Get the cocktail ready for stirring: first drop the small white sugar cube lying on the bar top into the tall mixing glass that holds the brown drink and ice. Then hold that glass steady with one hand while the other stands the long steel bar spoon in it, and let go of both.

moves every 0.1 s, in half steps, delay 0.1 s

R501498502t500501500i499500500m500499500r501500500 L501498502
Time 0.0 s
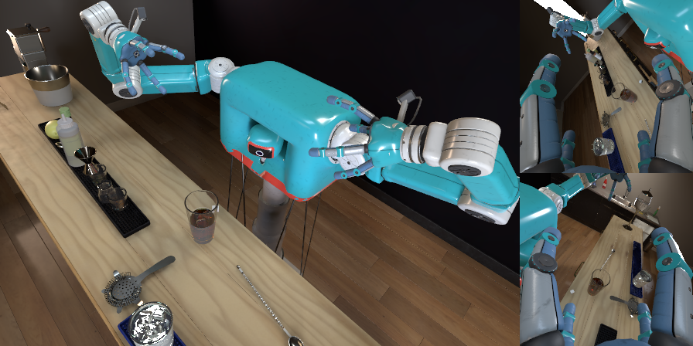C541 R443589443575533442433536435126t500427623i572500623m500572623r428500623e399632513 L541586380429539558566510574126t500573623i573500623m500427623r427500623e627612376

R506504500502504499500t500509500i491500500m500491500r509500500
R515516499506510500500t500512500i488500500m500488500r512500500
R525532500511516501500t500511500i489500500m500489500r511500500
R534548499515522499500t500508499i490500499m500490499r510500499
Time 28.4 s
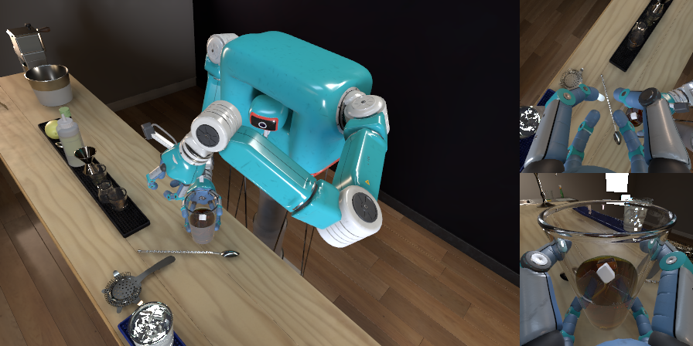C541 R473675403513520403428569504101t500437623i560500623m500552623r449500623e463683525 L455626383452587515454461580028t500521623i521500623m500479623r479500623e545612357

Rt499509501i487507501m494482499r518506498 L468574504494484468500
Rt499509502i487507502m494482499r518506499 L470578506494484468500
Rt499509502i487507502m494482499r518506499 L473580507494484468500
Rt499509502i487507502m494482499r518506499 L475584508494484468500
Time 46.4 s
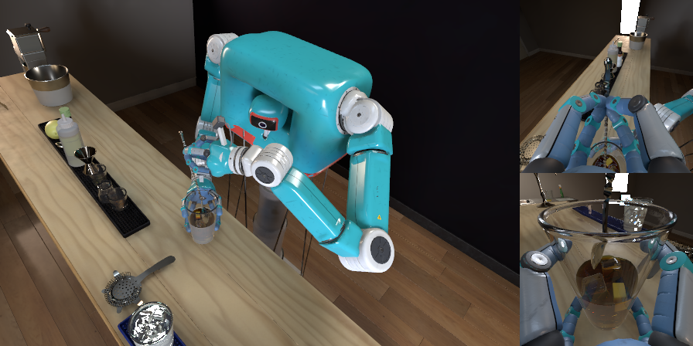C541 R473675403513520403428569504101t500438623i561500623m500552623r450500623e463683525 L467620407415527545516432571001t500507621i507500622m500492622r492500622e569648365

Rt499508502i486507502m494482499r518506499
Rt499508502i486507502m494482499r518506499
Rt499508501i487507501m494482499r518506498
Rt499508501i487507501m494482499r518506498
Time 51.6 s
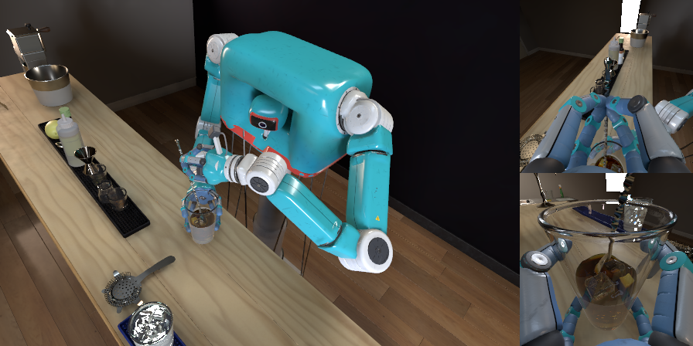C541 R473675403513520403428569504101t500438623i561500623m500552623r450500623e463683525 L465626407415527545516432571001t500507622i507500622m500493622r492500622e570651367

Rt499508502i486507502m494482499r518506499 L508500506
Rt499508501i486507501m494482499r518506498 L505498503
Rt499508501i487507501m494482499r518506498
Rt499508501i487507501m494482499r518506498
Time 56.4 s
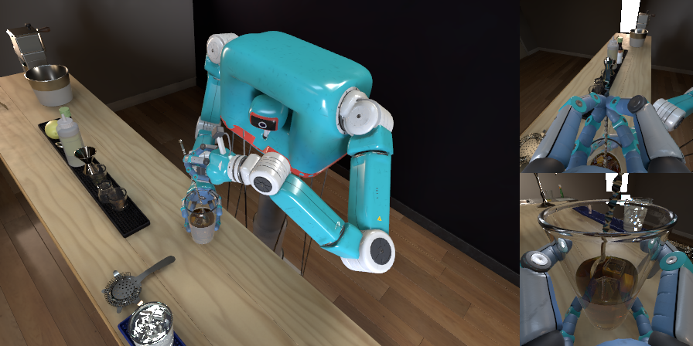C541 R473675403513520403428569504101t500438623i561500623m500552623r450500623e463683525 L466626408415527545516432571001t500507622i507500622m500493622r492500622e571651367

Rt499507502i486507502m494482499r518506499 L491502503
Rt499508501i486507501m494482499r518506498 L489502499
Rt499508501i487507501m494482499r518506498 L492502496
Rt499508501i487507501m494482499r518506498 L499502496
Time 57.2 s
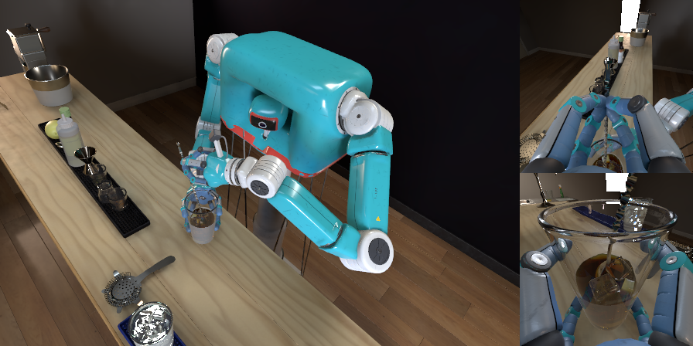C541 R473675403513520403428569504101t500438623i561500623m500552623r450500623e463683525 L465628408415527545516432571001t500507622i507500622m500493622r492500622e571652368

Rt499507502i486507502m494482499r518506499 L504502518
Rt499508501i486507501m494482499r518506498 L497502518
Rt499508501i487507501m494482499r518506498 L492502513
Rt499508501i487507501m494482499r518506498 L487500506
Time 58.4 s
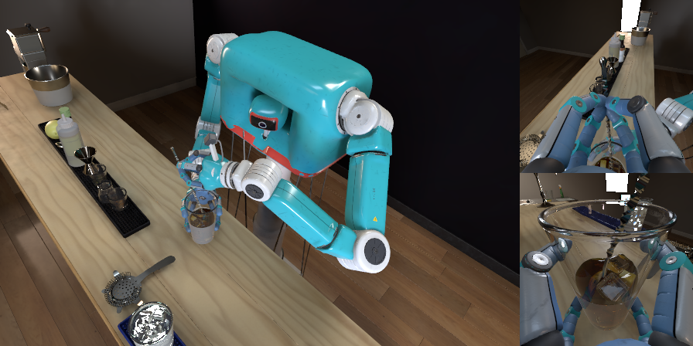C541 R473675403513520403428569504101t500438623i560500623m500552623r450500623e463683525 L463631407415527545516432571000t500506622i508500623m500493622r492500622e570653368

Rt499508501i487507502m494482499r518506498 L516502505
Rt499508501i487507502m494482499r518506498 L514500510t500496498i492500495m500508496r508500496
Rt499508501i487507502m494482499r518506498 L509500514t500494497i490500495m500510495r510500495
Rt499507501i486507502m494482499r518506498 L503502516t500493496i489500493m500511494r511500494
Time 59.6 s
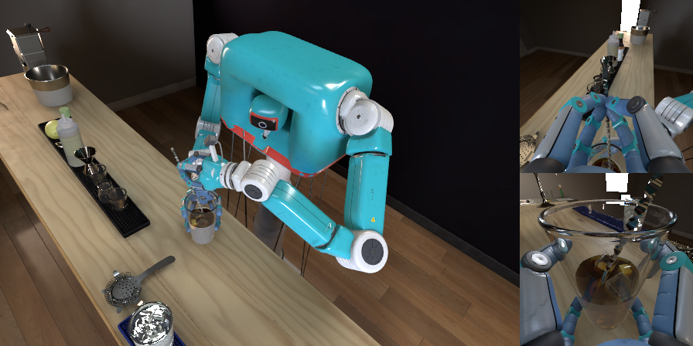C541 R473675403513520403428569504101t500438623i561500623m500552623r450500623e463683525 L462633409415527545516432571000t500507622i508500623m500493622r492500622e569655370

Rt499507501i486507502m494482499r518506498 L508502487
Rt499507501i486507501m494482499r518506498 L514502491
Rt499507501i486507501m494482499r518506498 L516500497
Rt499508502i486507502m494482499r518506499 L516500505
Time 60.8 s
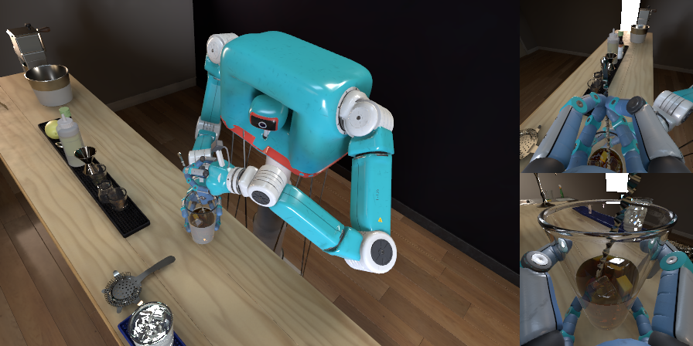C541 R473675403513520403428569504101t500438623i560500623m500552623r450500623e463683525 L466635408415527545516432571000t500506622i508500623m500493623r493500623e574655370

Rt499508501i487507502m494482499r518506498
Rt499507501i486507502m494482499r518506498
Rt499507501i486507501m494482499r518506498
Rt499507501i486507501m494482499r518506498
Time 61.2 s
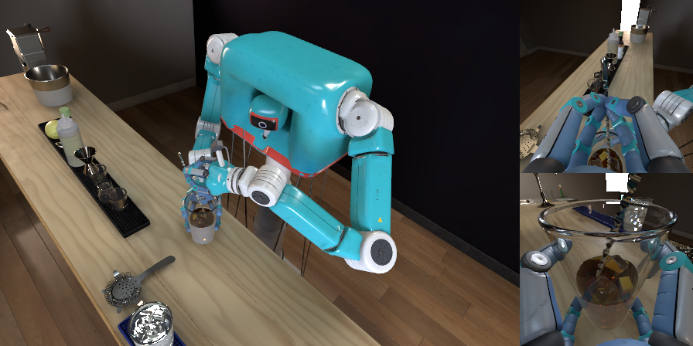C541 R473675403513520403428569504101t500438623i561500623m500552623r450500623e463683525 L466635408415527545516432571000t500506622i508500623m500493623r493500623e574655370

Rt499508501i487507501m494482499r518506498
Rt499508502i487507502m494482499r518506499
Rt499508502i487507502m494482499r518506499
Rt499507502i487507502m494482499r518506499
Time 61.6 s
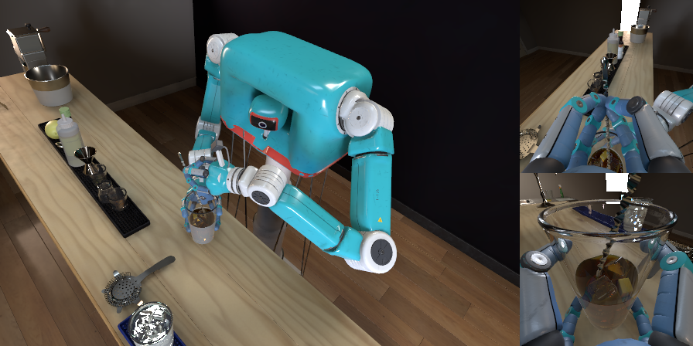C541 R473675403513520403428569504101t500438624i561500623m500552623r450500623e463683525 L466635408415527545516432571000t500506622i508500623m500493623r493500623e574655370

Rt499508501i487507502m494482499r518506498
Rt499508501i487507502m494482499r518506498
Rt499508501i487507501m494482499r518506498
Rt499508501i486507501m494482499r518506498
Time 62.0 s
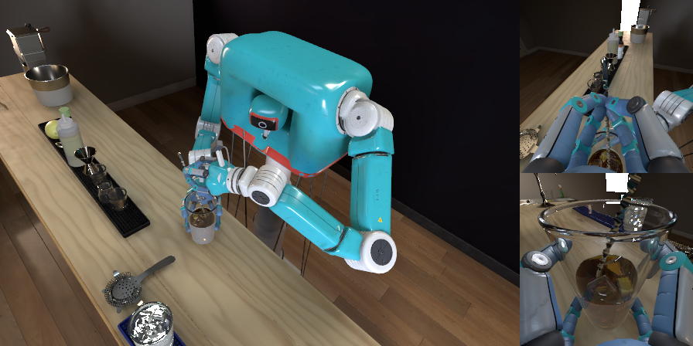C541 R473675403513520403428569504101t500438623i561500623m500552623r450500623e463683525 L466635408415527545516432571000t500506622i508500623m500493623r493500623e574655370

Rt499508501i486507501m494482499r518506498
Rt499508501i487507502m494482499r518506498
Rt499508501i487507502m494482499r518506498
Rt499508501i487507502m494482499r518506498
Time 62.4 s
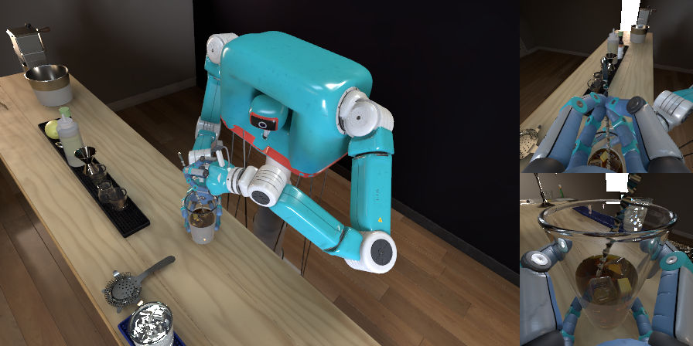C541 R473675403513520403428569504101t500438623i561500623m500552623r450500623e463683525 L466635408415527545516432571000t500506622i508500623m500493623r493500623e574655370

Rt499507502i486507502m494482499r518506499
Rt499507501i486507501m494482499r518506498
Rt499507501i486507501m494482499r518506498
Rt499508501i487507501m494482499r518506498
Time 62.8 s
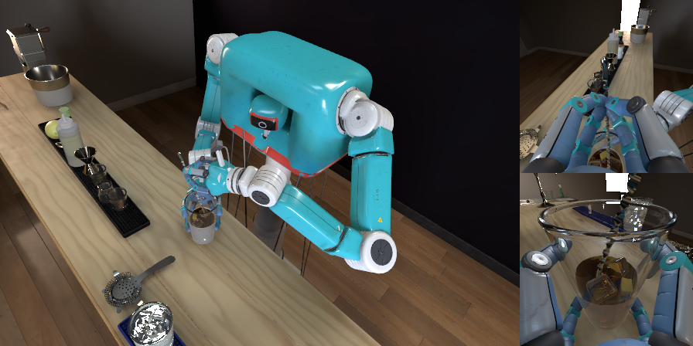C541 R473675403513520403428569504101t500438623i560500623m500552623r450500623e463683525 L466635408415527545516432571000t500506622i508500623m500493623r493500623e574655370

Rt499508501i487507502m494482499r518506498
Rt499508501i487507502m494482499r518506498
Rt499508501i487507502m494482499r518506498
Rt499507502i486507502m494482499r518506499
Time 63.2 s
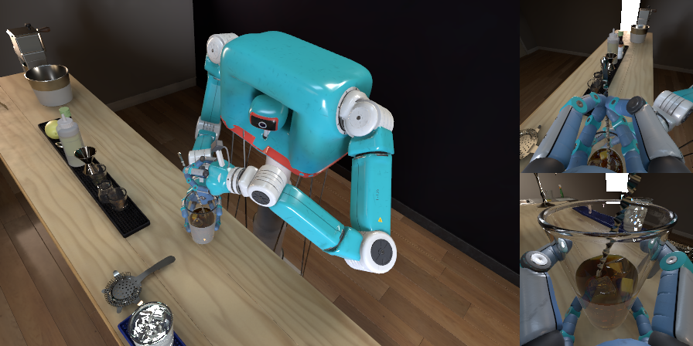C541 R473675403513520403428569504101t500438623i561500623m500552623r450500623e463683525 L466635408415527545516432571000t500506622i508500623m500493623r493500623e574655370

Rt499507502i486507502m494482499r518506499
Rt499507501i486507501m494482499r518506498
Rt499508501i487507501m494482499r518506498
Rt499508501i487507501m494482499r518506498
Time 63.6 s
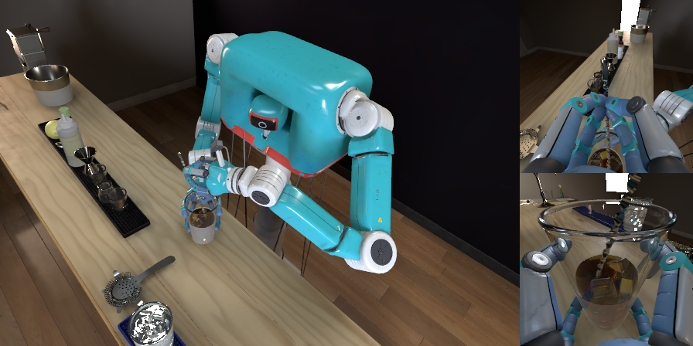C541 R473675403513520403428569504101t500438623i560500623m500552623r450500623e463683525 L466635408415527545516432571000t500506622i508500623m500493623r493500623e574655370

Rt499508501i487507502m494482499r518506498
Rt499508501i487507502m494482499r518506498
Rt499508501i487507502m494482499r518506498
Rt499507502i486507502m494482499r518506499
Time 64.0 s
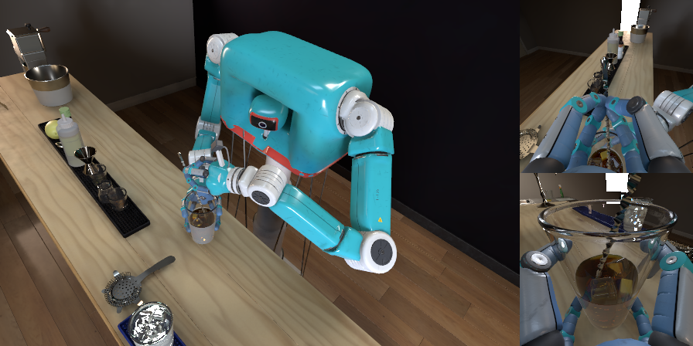C541 R473675403513520403428569504101t500438623i561500623m500552623r450500623e463683525 L466635408415527545516432571000t500506622i508500623m500493623r493500623e574655370

Rt499507502i486507502m494482499r518506499
Rt499508501i486507501m494482499r518506498
Rt499508501i487507501m494482499r518506498
Rt499508501i487507501m494482499r518506498
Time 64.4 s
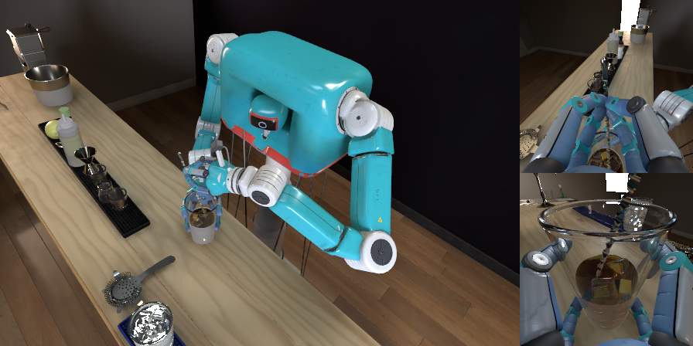C541 R473675403513520403428569504101t500438623i560500623m500552623r450500623e463683525 L466635408415527545516432571000t500506622i508500623m500493623r493500623e574655370

Rt499508501i487507502m494482499r518506498
Rt499508501i487507502m494482499r518506498
Rt499508501i487507502m494482499r518506498
Rt499507501i486507501m494482499r518506498 Lt500491495r515500491
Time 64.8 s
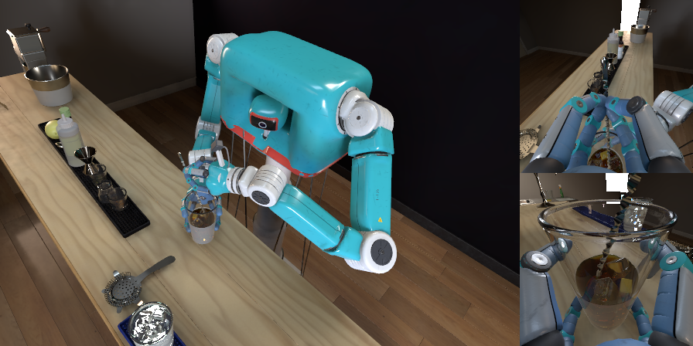C541 R473675403513520403428569504101t500438623i561500623m500552623r450500623e463683525 L466635408415527545516432571000t500506622i508500623m500493623r493500623e574655370

Rt499507501i486507501m494482499r518506498 Lt500499497i493500494m500506495r506500495
Rt499507501i486507501m494482499r518506498 Lt500512500i508500498m500491499r491500499
Rt499508502i487507502m494482499r518506499 Lt500519501i518500500m500481501r482500501
Rt499508502i487507502m494482499r518506499 Lt500519502i520500501m500479501r480500501
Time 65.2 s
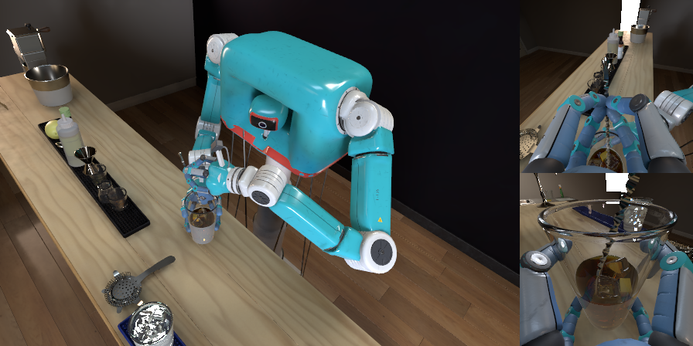C541 R473675403513520403428569504101t500438623i560500623m500552623r450500623e463683525 L466635408415527545516432571014t500515622i513500621m500488621r487500622e574655370

Rt499508501i487507502m494482499r518506498 Lm500484502
Rt499508501i487507502m494482499r518506498 Li507500501m500493501r493500501
Rt499508501i487507502m494482499r518506498 Lr498500500
Rt499507501i486507501m494482499r518506498 L503496501
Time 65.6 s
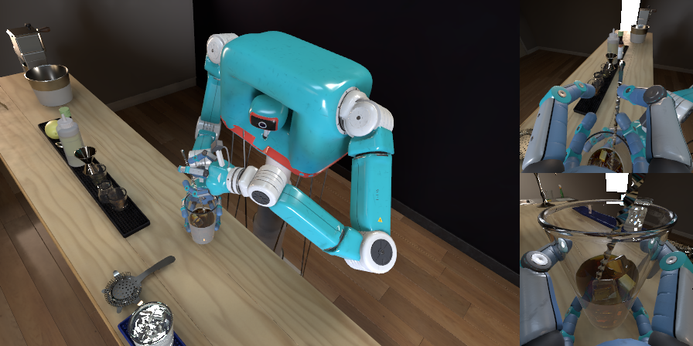C541 R473675403513520403428569504101t500438623i561500623m500552623r450500623e463683525 L466635408415527545516432571041t500527623i527500623m500473623r473500623e574655370

Rt499507501i486507501m494482499r518506498 L506496500
Rt499507501i486507501m494482499r518506498 L513494496
Rt499508502i487507502m494482499r518506499 L524490490
Rt499508501i487507502m494482499r518506498 L537486484499500498500
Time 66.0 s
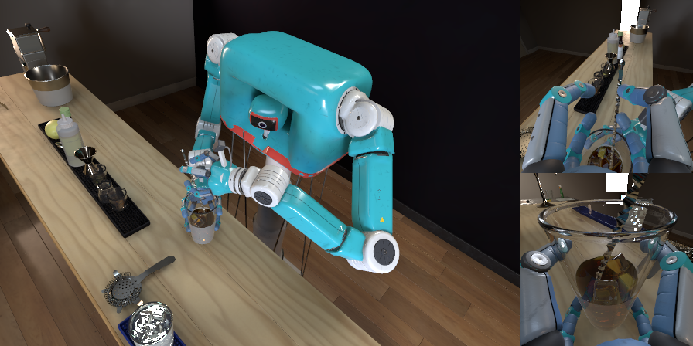C541 R473675403513520403428569504101t500438623i560500623m500552623r450500623e463683525 L468634407415527545516432571041t500527623i527500623m500473624r473500623e577654369

Rt499508501i487507502m494482499r518506498 L553480474496500493500
Rt499508501i487507502m494482499r518506498 L565474468493500485500
Rt499507501i486507501m494482499r518506498 L572470468492500482500
Rt499507501i486507501m494482499r518506498 L570470469490500482500
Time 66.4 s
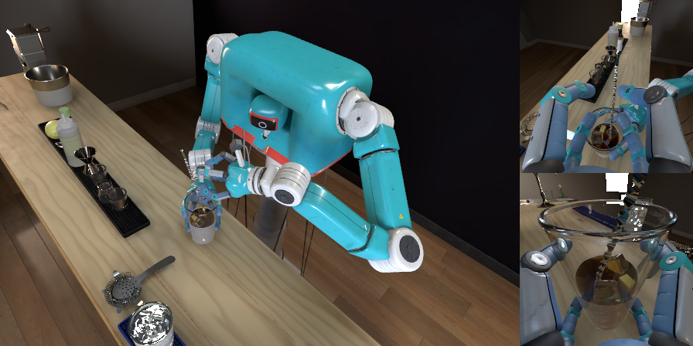C541 R473675403513520403428569504101t500438623i561500623m500552623r450500623e463683525 L482630400417536543510434574041t500527623i527500623m500473624r473500623e589645364

Rt499507501i486507501m494482499r518506498 L563472469491502484500
Rt499508502i487507502m494482499r518506499 L556476473493502485500
Rt499508502i487507502m494482499r518506499 L544482479496500489500
Rt499508502i487507502m494482499r518506499 L530486488496500493500
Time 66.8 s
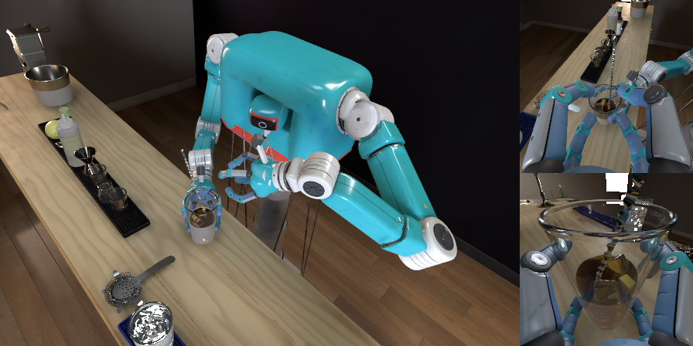C541 R473675403513520403428569504101t500438624i560500623m500552623r450500623e463683525 L494625393422547541503437578041t500527623i527500623m500473624r473500623e599635362

Rt499508501i487507502m494482499r518506498 L515490493
Rt499508501i487507501m494482499r518506498 L504496499499500498500
Rt499508501i487507501m494482499r518506498
Rt499508501i486507501m494482499r518506498
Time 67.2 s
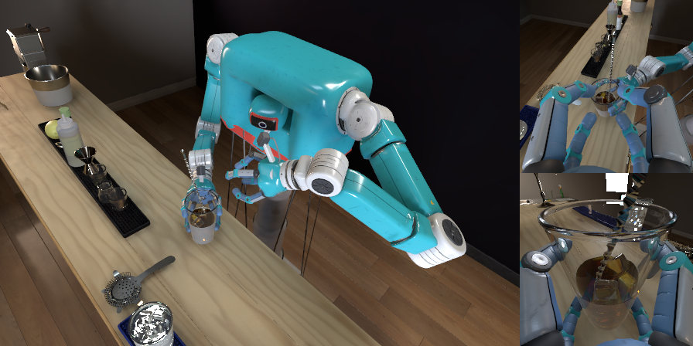C541 R473675403513520403428569504101t500438623i560500623m500552623r450500623e463683525 L496625392423549541502438579041t500527623i527500623m500473624r473500623e600633362

Rt499508501i487507502m494482499r518506498
Rt499508501i487507502m494482499r518506498
Rt499508501i487507502m494482499r518506498
Rt499507501i486507502m494482499r518506498
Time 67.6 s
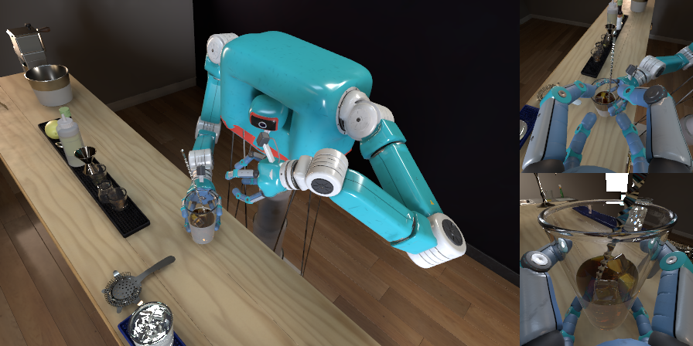C541 R473675403513520403428569504101t500438623i561500623m500552623r450500623e463683525 L496625392423549541502438579041t500527623i527500623m500473624r473500623e600633362

Rt499507501i486507501m494482499r518506498
Rt499507501i486507501m494482499r518506498
Rt499508501i487507501m494482499r518506498
Rt499508502i487507502m494482499r518506499
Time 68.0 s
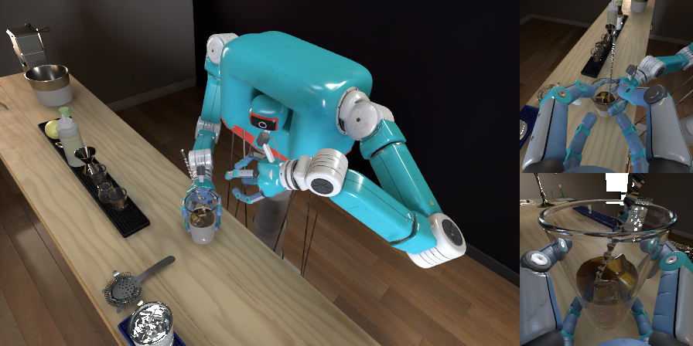C541 R473675403513520403428569504101t500438623i560500623m500552623r450500623e463683525 L496625392423549541502438579041t500527623i527500623m500473624r473500623e600633362

Rt499508502i487507502m494482499r518506499
Rt499507501i487507502m494482499r518506498
Rt499508501i487507502m494482499r518506498
Rt499508501i487507501m494482499r518506498
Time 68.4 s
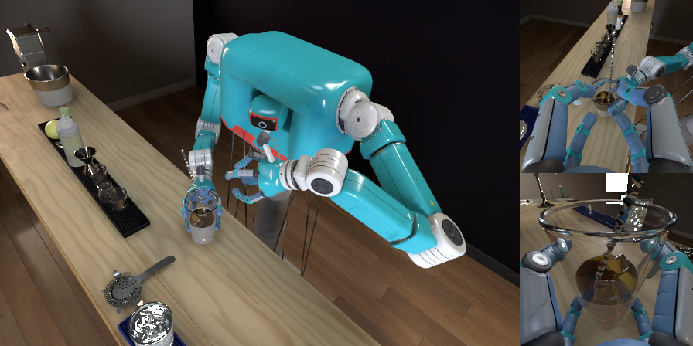C541 R473675403513520403428569504101t500438623i560500623m500552623r450500623e463683525 L496625392423549541502438579041t500527623i527500623m500473624r473500623e600633362

Rt499508501i487507501m494482499r518506498
Rt499507501i486507501m494482499r518506498
Rt499508501i487507502m494482499r518506498
Rt499508501i487507502m494482499r518506498
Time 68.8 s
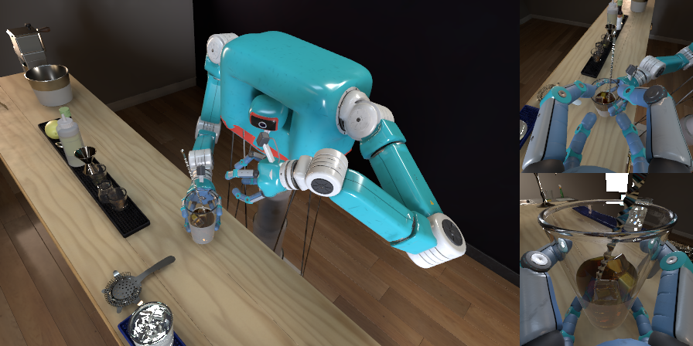C541 R473675403513520403428569504101t500438623i560500623m500552623r450500623e463683525 L496625392423549541502438579041t500527623i527500623m500473624r473500623e600633362

Rt499508501i487507502m494482499r518506498
Rt499507502i486507502m494482499r518506499
Rt499507502i486507502m494482499r518506499
Rt499507501i486507501m494482499r518506498
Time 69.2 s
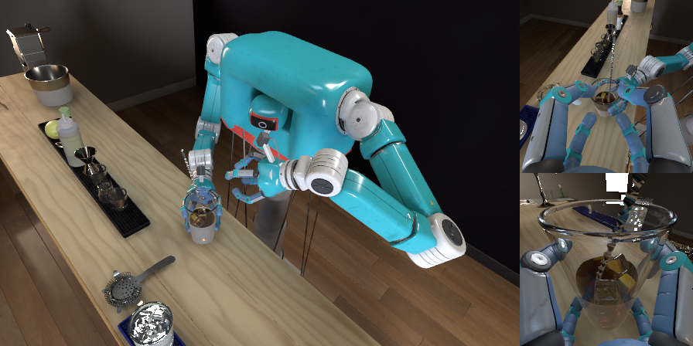C541 R473675403513520403428569504101t500438624i560500623m500552623r450500623e463683525 L496625392423549541502438579041t500527623i527500623m500473624r473500623e600633362

Rt499508501i487507501m494482499r518506498
Rt499508501i487507501m494482499r518506498
Rt499508501i487507502m494482499r518506498
Rt499508501i487507502m494482499r518506498
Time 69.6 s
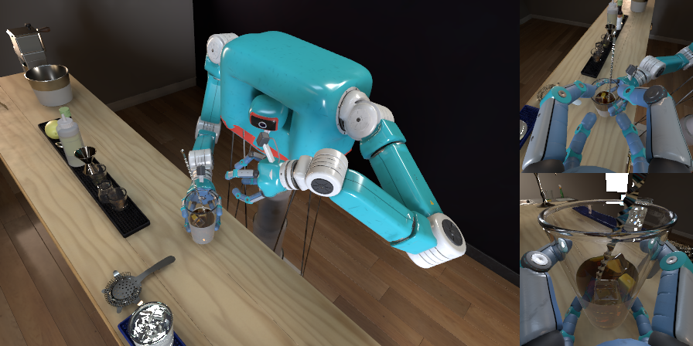C541 R473675403513520403428569504101t500438623i560500623m500552623r450500623e463683525 L496625392423549541502438579041t500527623i527500623m500473624r473500623e600633362

Rt499508501i487507502m494482499r518506498
Rt499507501i486507501m494482499r518506498
Rt499507501i486507501m494482499r518506498
Rt499507501i486507501m494482499r518506498
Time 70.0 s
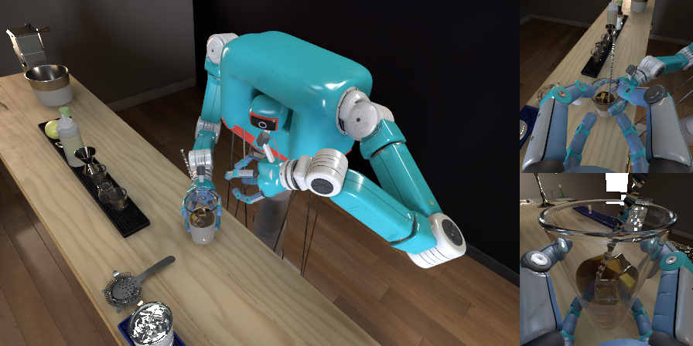C541 R473675403513520403428569504101t500438623i560500623m500552623r450500623e463683525 L496625392423549541502438579041t500527623i527500623m500473624r473500623e600633362

Rt499508502i487507502m494482499r518506499
Rt499508502i487507502m494482499r518506499
Rt499508501i487507502m494482499r518506498
Rt499508501i487507502m494482499r518506498
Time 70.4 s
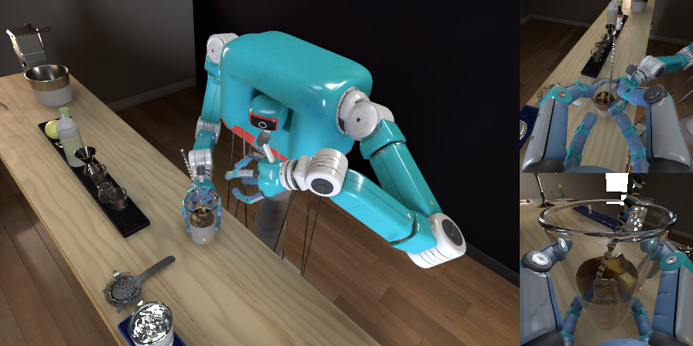C541 R473675403513520403428569504101t500438624i560500623m500552623r450500623e463683525 L496625392423549541502438579041t500527623i527500623m500473624r473500623e600633362

Rt499508501i487507501m494482499r518506498
Rt499507501i486507501m494482499r518506498
Rt499507501i486507501m494482499r518506498
Rt499508501i487507502m494482499r518506498
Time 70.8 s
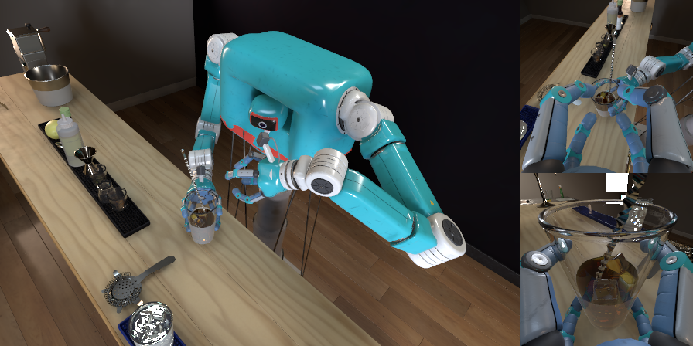C541 R473675403513520403428569504101t500438623i560500623m500552623r450500623e463683525 L496625392423549541502438579041t500527623i527500623m500473624r473500623e600633362

Rt499508501i487507502m494482499r518506498
Rt499508501i487507502m494482499r518506498
Rt499507502i486507502m494482499r518506499
Rt499507502i486507502m494482499r518506499
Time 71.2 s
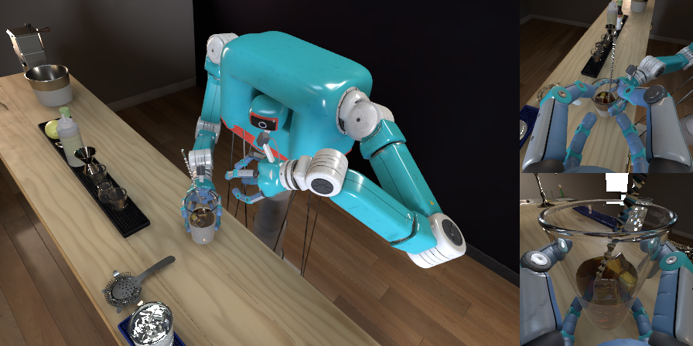C541 R473675403513520403428569504101t500438623i560500623m500552623r450500623e463683525 L496625392423549541502438579041t500527623i527500623m500473624r473500623e600633362

Rt499507501i487507501m494482499r518506498
Rt499506501i489503502m497485500r514503499 Lt500503500i503500500m500497500r497500500
Rt500502500i496502501m498494500r505502500 Lt500512500i512500500m500489500r488500500
Rt500499500i501500500m500501500r499500500 Lt500517500i517500500m500483500r483500500
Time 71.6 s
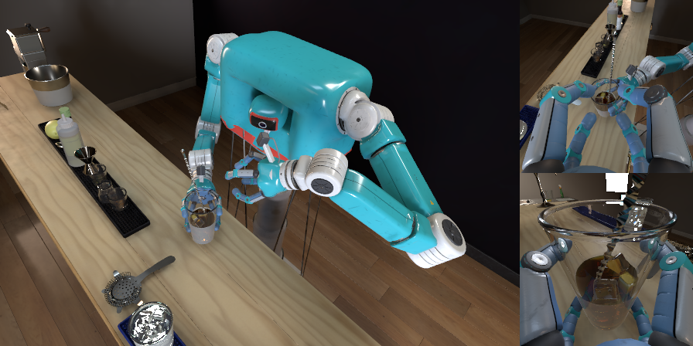C541 R473675403513520403428569504101t500438623i561500623m500552623r450500623e463683525 L496625392423549541502438579046t500530623i530500623m500470624r471500623e600633362

Rt500498500i502500500m500502500r498500500
Rt500497500i503500500m500503500r497500500
Rt500496500i504500500m500504500r496500500
Rt500491499i510500500m500517500r482500500
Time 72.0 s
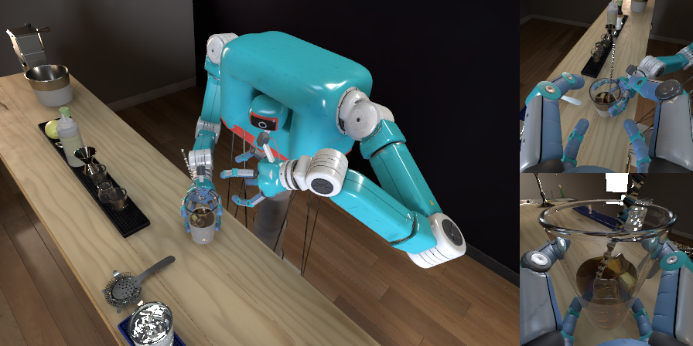C541 R473675403513519403428569504108t500434623i564500623m500555623r446500623e463683525 L496625392423549541502438579074t500544623i543500623m500456624r457500623e600633362

Rt500490499i511500500m500519500r480500500
Rt500493499m500514499
Rt500499500i501500500m500505499r494500499
R501498502t500502501
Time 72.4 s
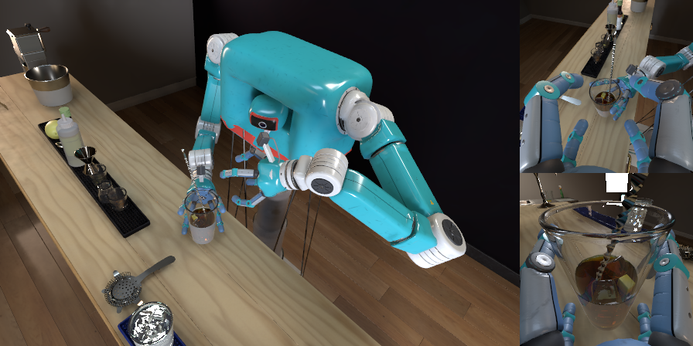C541 R473675403513519403428570504126t500425622i575500623m500573623r427500623e463683525 L496625392423549541502438579075t500544623i544500623m500456624r456500623e600633362

R500498513i497500500
R498498526
R494496544t500501500
R489492563
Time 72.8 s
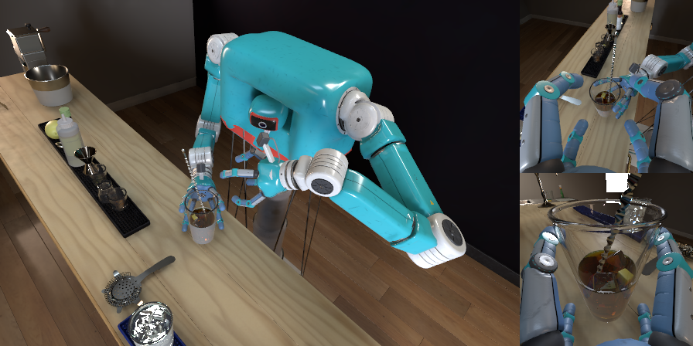C541 R472675408513520403428570504126t500427623i572500623m500573623r428500623e463684530 L496625392423549541502438579075t500544623i544500623m500456624r456500623e600633362

R486484578503496501500
R483478588507494502500
R479472583509490501500e441476570
R479468572511488501500e428468557
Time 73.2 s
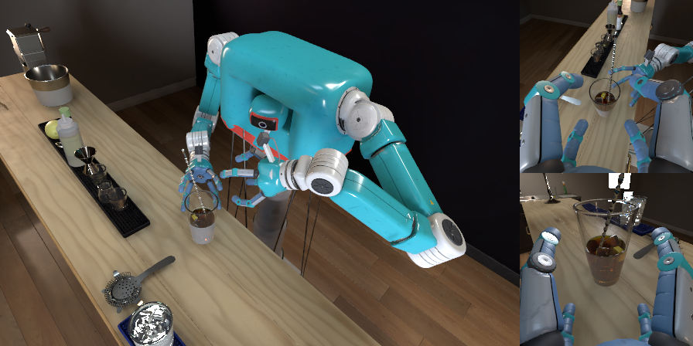C541 R468671426517524404427569504126t500427623i572500623m500573623r428500623e455681546 L496625392423549541502438579075t500544623i544500623m500456624r456500623e600633362

R481468552509490503500
R486474534507492502500
R493484517
R498492507
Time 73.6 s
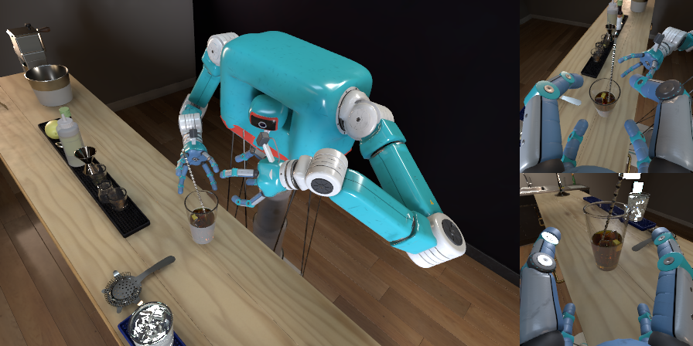C541 R465666434522529407426568503126t500427623i572500623m500573623r428500623e445675551 L496625392423549541502438579075t500544623i544500623m500456624r456500623e600633362

hold
hold
hold
hold
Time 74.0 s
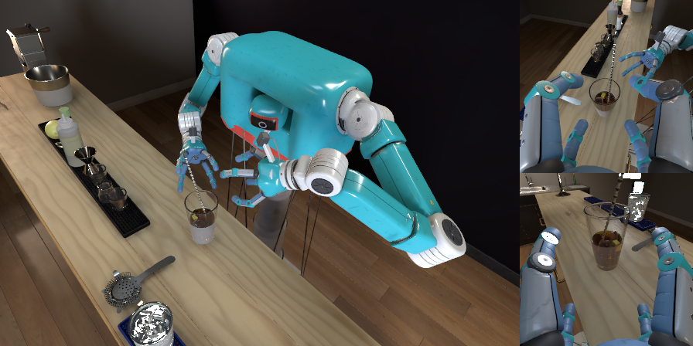C541 R465666434522529407426568503126t500427623i572500623m500573623r428500623e445675552 L496625392423549541502438579075t500544623i544500623m500456624r456500623e600633362

hold
R500500500
L502496499
hold
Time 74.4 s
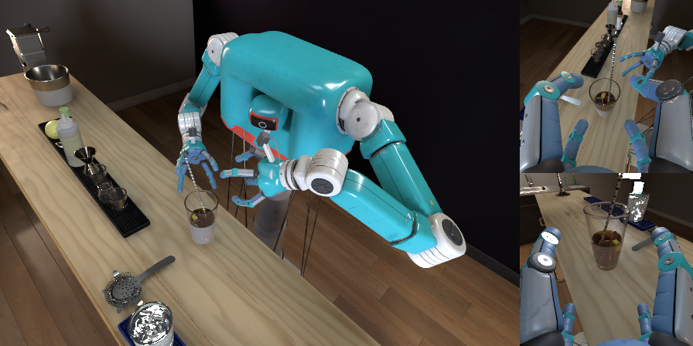C541 R465666434522529407427568503126t500427623i572500623m500573623r428500623e445675552 L496624392423549541502438579075t500544623i544500623m500456624r456500623e600633362

L500498500
hold
hold
hold
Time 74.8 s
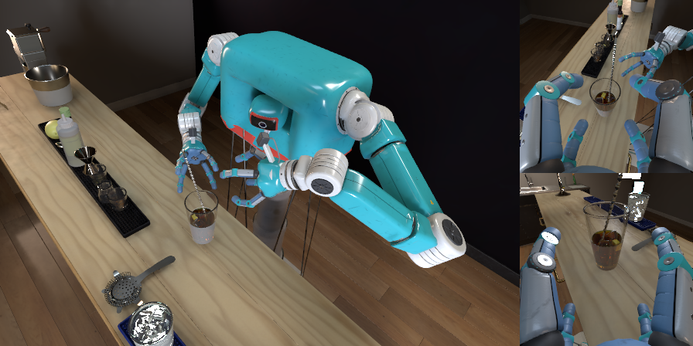C541 R465666434522529407427568503126t500427623i572500623m500573623r428500623e445675552 L496624392423549541502438579075t500544623i544500623m500456624r456500623e600633362

hold
hold
hold
hold
